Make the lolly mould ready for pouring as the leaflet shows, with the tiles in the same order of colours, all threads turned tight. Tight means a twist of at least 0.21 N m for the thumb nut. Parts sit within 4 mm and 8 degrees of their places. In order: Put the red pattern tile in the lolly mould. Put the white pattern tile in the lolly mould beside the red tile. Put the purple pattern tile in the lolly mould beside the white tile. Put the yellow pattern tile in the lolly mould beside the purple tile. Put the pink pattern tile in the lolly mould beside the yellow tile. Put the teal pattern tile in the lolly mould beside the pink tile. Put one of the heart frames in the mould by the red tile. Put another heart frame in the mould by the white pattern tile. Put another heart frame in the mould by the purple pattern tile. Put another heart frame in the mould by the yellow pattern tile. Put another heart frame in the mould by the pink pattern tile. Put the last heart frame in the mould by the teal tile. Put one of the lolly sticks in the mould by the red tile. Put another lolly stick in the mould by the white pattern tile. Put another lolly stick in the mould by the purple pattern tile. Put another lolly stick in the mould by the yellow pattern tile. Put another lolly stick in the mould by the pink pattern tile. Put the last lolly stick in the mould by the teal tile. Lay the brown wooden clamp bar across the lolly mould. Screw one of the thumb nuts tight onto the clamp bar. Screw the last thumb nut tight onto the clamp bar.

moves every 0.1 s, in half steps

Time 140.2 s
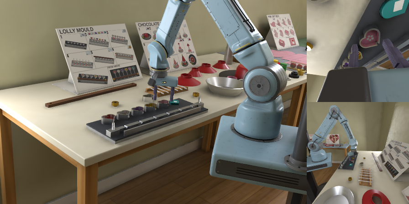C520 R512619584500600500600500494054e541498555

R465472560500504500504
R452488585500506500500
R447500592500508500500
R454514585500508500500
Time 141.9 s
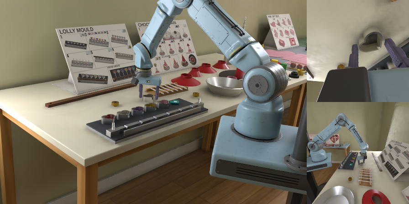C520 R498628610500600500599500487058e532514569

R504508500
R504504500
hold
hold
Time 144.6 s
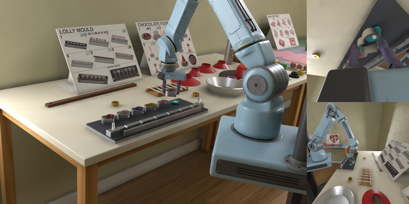C520 R522617597499600500600501493046e548497562

R530522483500498498500
R515518494
R504512498
hold
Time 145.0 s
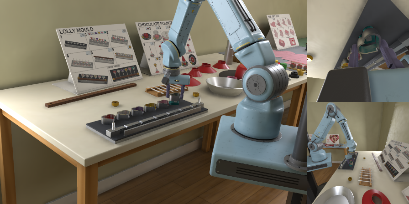C520 R526621595500600500600500494046e549498563

hold
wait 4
R500502498
R500506498
R500510498
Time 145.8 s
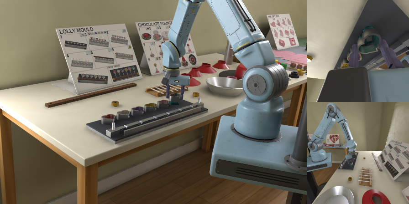C520 R526622595500600500600500494046e548498564

R502510500
R502506500
R500506500
R498508500
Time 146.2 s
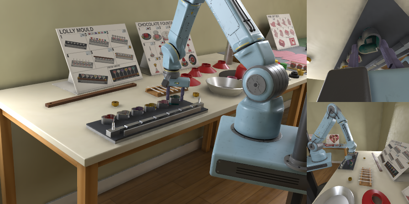C520 R526623595500600500600500494046e547499565

R500508500
R500508500
R500508500
R500506500
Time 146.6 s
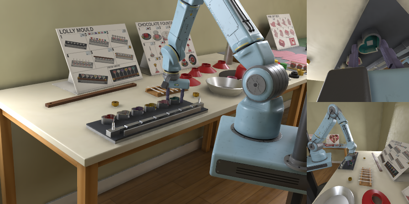C520 R526625595500600500600500494046e547500566

hold
hold
R500502500498500500510
R500502500498500500508
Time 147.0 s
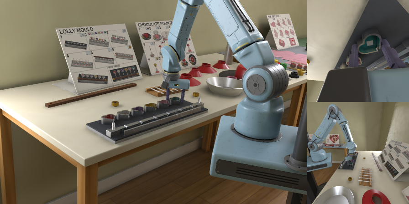C520 R526626595500600499600500494053e547500566

R500500500500500500500
hold
hold
hold
R498496500
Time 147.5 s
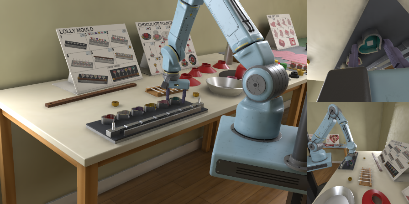C520 R526625595500600500600500494054e547500566

R494488501
R496472502
R497462506500498500500
R490464531500484500500
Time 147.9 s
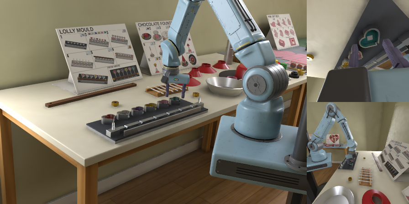C520 R525620595500600500600500494054e548497563

R479472562500466500460
R472486585500450500500
R469496595500442502500
R468502599500438502500
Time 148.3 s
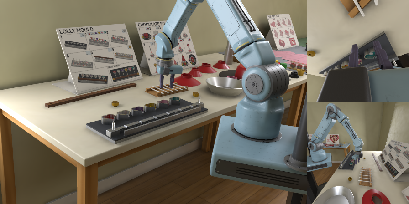C520 R519616615500600500594500534027e551501572

R470504597500438500500
R472512583500448500500
R478520566500462500500
R487524541502480500500
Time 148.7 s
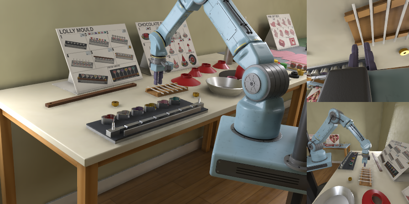C520 R513619632501600499576500565014e551512584

R492522519502490502500
R497512506
hold
hold
hold
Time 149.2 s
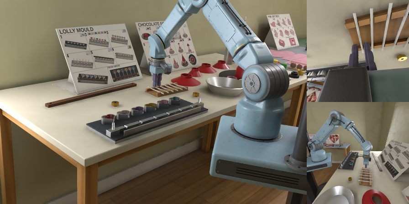C520 R513622633500600500575500566014e551515587

hold
R500516500
R500530502
R502532502500500498500
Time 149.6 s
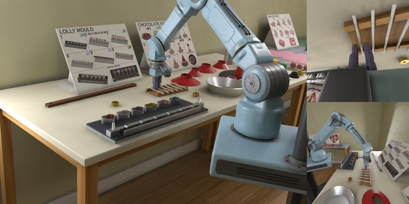C520 R513626634500600500575500566014e550517588

R504524502e501514512
R504512502
hold
R500500500
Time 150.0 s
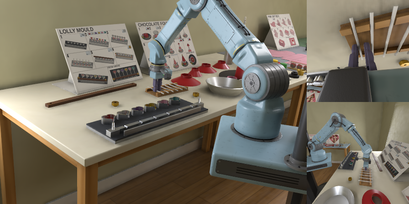C520 R513628634500600500575500566014e550519589

R500500500500500500492
hold
hold
hold
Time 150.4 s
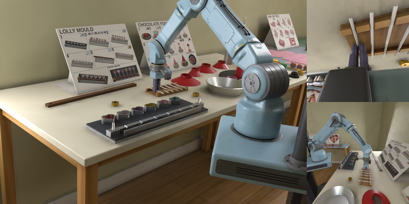C520 R513628634500600500575500566004e550519589

hold
R500500500500500500497
hold
hold
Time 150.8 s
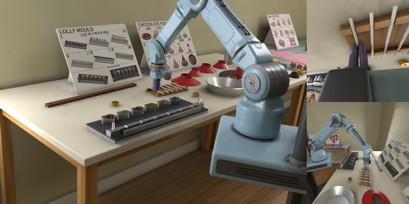C520 R513628634500600500575500566004e550519589

R500482500
R498464496
R491448473
R482444444
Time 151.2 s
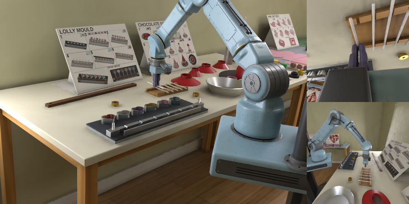C520 R513621632500600500575500566003e551514586

R472456412
R466476391500498500500
R465490383
R464496379498498500500
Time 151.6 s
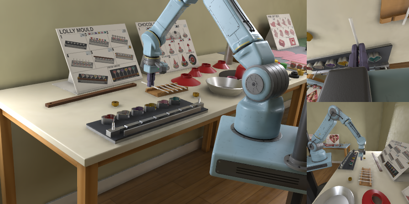C520 R506615609500600500574500567003e548504572

R463500383
R462500381500498500500
R464500381500498500500
R465500383
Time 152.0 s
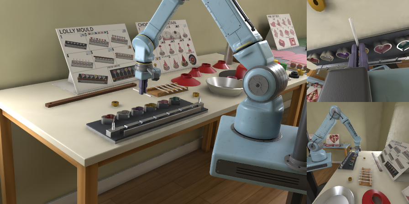C520 R498615583500600500573500568003e542499558

R463500383500498500500
R462500381500496500500
R463500383
R463500383
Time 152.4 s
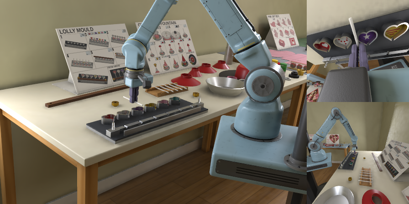C520 R490615553500600500572500569003e536497542

R465504383
R465508387500498500500e475508443
R469512402e475512453
R475518421e475516457
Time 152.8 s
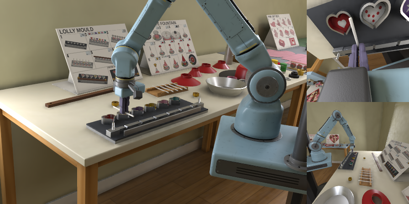C520 R483616532500600501572499570003e530498529

R484522448e477516469
R493520477e483514488
R499512494e490508497
Re498502500
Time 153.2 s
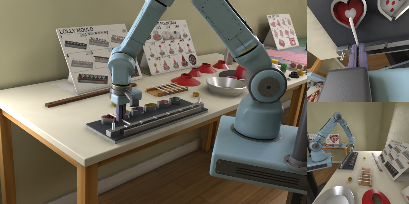C520 R481620525500600500572500570003e527501524

hold
hold
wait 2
R498504500498498500500
R498508500
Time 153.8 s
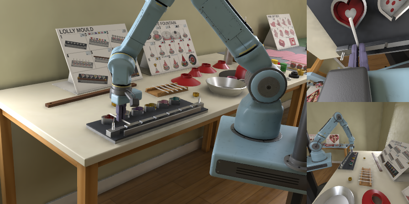C520 R481620525500600500571500570003e526501525

R498510500
R500508498
R500508500
R500508500
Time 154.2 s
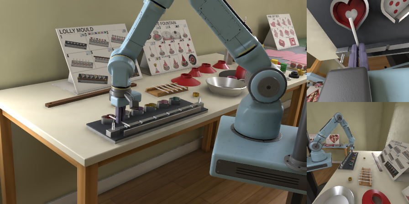C520 R481622524500600499571500571003e525502525

R500508500
R500508500
R500508500
R500508500
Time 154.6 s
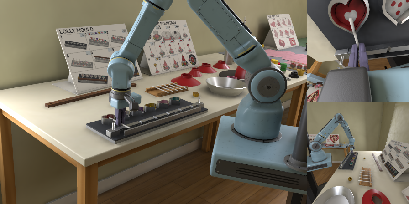C520 R481624524500600499571500571003e524503525

hold
hold
hold
R500500500500498500506
hold
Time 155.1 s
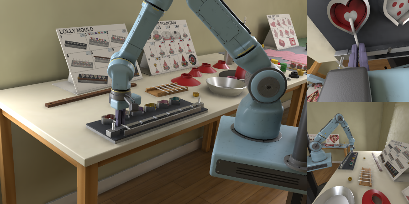C520 R481625524500600499570500571004e524504525

R500500500500500500500
hold
hold
hold
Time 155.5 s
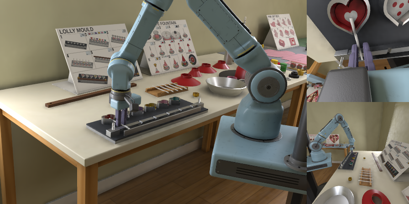C520 R481625525500600500570500571012e524504525

R498496498
R496490496
R498478496
R502468504
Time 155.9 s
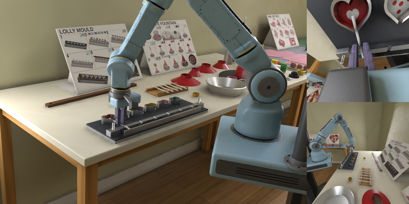C520 R481622524500600500570500571012e525502524

R512468534
R522474567500500500503
R531484592500502500503
R534492601
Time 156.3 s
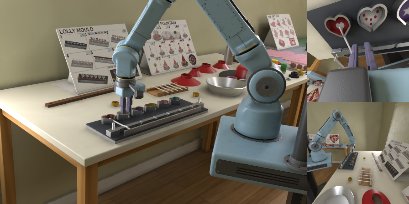C520 R485616537500600500571500571015e531498532

R538498609500502500500
R539498611
R538500609500502500500
R538500609
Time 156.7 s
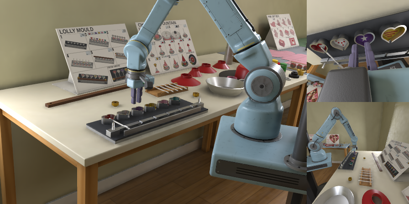C520 R493616561500600499572501570015e537497547

R536500607500502498500
R538500607
R538500609500504500500
R538500609
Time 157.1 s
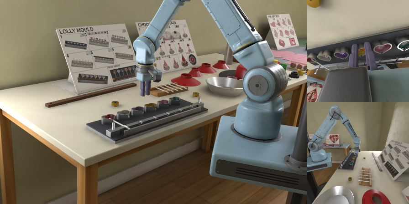C520 R500616582501600499573500569015e543499560

R538500607
R538500607502502500500
R538500607
R536502605500502500500
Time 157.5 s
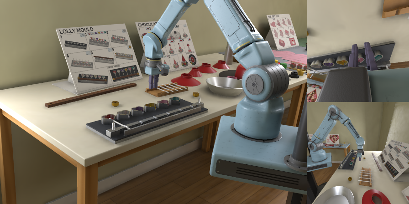C520 R509616609500600500574500567015e549504573

R536504607
R536508605
R532514590502502500500e524536553
R524518571
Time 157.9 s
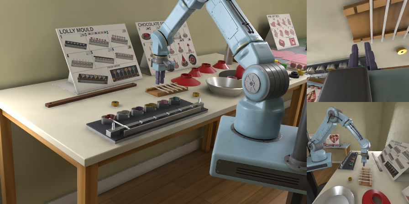C520 R516618631500600500575500567015e554511585

R515520546
R508520521
hold
hold
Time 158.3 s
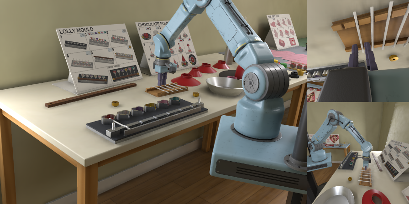C520 R518622638500600500575500566015e555516590

R500500500
hold
hold
hold
R500516500
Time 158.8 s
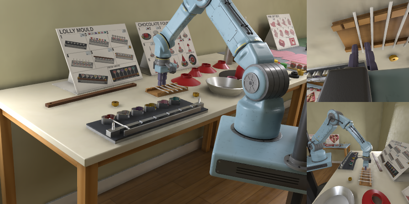C520 R518622638500600500575500566015e555516589

R500532502
R502534502
R504522502
R504510502500500502500
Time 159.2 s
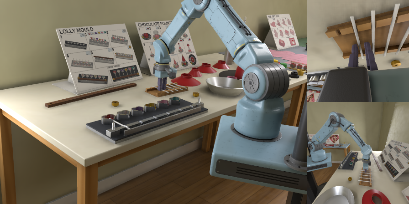C520 R519628638500600500575500566015e554519592

R504504504
hold
hold
R500500500500500500491
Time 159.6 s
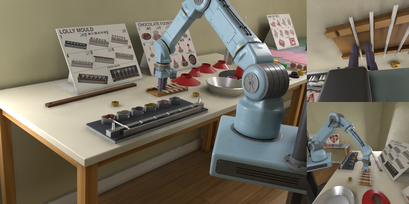C520 R519628639499600500575500566015e555520592

hold
hold
R500500500500500500497
hold
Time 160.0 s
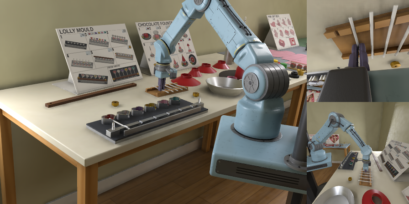C520 R519628639499600500575500566004e555520592

hold
hold
hold
R500484500
R498464496
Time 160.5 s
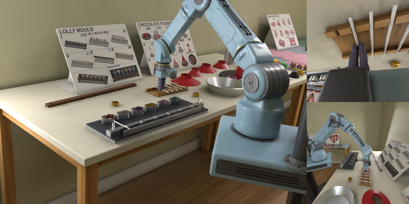C520 R519628639500600500575501566004e555519592

R493450475
R486446448
R479456421500498500500
R473474400
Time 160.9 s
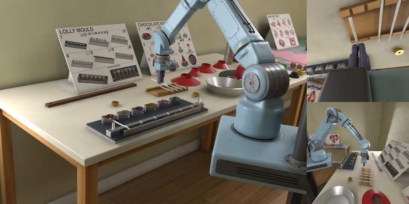C520 R517616628499600500575501567003e555508583

R471488390498498498500
R471494390498498498500
R471498390500498500500
R469500388500496500500
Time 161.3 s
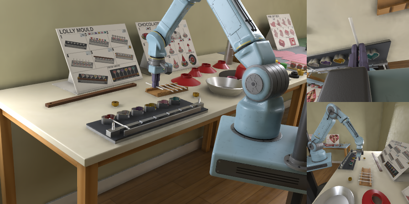C520 R510614604500600500573500568004e550500569

R471500390
R471500388
R471500388500498500500
R471500388
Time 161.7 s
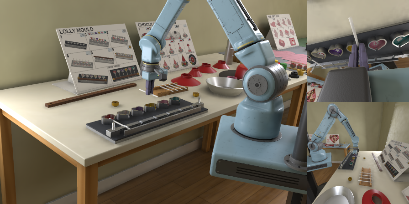C520 R505614582500600500573500569004e544496556

R471500390500498500500
R469502388500496500500
R469504388
R472506394e478500447
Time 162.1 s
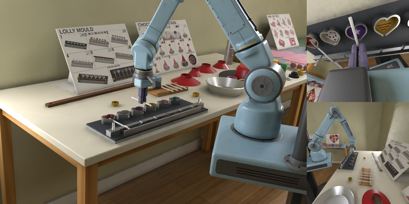C520 R499615557500600500571500570004e539494541

R475512406498498500500e477506455
R481520425e474512461
R487522454e477512475
R495518477e483510490
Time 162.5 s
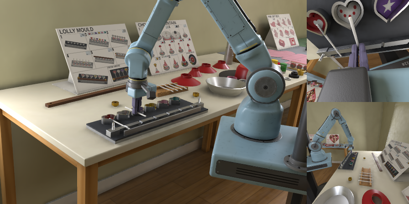C520 R494619537500600500570500571004e534496532

R497512492e490506499
hold
hold
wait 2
R500502500
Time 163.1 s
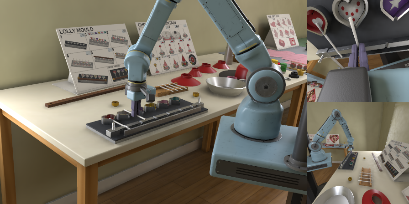C520 R493620536500600499570500571004e532497532

R500506502
R500510502
R500510502
R500508500
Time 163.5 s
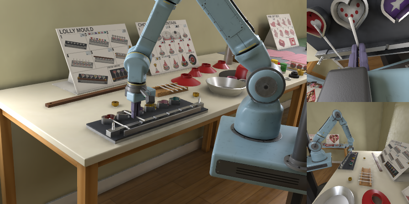C520 R493622537500600499570500571004e531498533

R500508500
R500508500
R500508500
R500508500
